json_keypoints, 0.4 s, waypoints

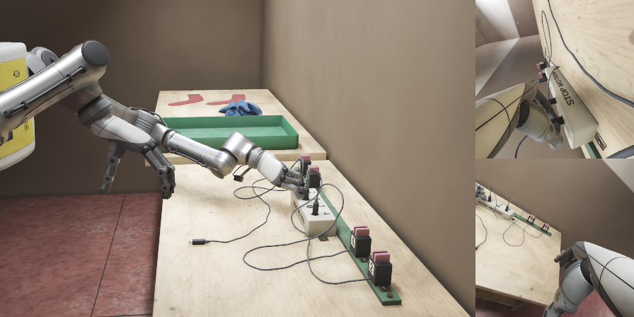R 510 -235 249, 0 0 -100, 100 0 0, 104, tips 9 -10 133, 25 112 135, 7 113 135, -11 113 131. L 821 319 66, 87 26 -42, -29 96 -2, 0, tips 18 -39 121, 19 -62 123, 7 -48 68, -11 -47 60. Base. Camera 832 -1175 599, -13 95 -29, 99 13 0
{"right": {"points": [510.3, -234.8, 369.2, 448.1, -234.7, 249.3, 571.8, -234.6, 249.0], "thumb": [8.8, -9.9, 133.1], "index": [24.9, 112.2, 134.9], "middle": [6.5, 112.7, 135.4], "ring": [-11.4, 113.1, 131.4]}, "left": {"points": [717.1, 288.5, 116.9, 818.5, 328.9, 66.1, 824.4, 309.5, 66.6], "thumb": [17.8, -38.6, 121.4], "index": [19.0, -62.0, 122.7], "middle": [7.2, -48.2, 67.7], "ring": [-11.4, -47.0, 60.2]}, "base": [0.0, 0.0, 0.000]}

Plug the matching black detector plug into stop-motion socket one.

{"right": {"points": [510.2, -235.1, 369.3, 448.2, -235.1, 249.4, 571.9, -235.0, 249.3]}, "left": {"points": [717.9, 288.0, 119.2, 819.1, 328.4, 67.9, 825.0, 309.3, 68.4], "thumb": [21.2, -65.9, 108.5], "index": [24.9, -36.4, 105.9], "ring": [-11.4, -47.0, 60.3]}, "base": [0.0, 0.1, 0.000]}
